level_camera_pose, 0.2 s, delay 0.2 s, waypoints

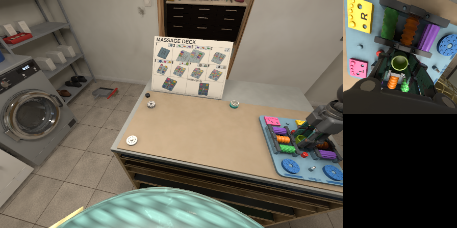R 525 477 315, 1 100 1, -18 1 -98, 38. Camera 540, 0 73 69, 100 0 0
R631619329501600501482501402038

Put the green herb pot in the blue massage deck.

R631620329500600501483501402030
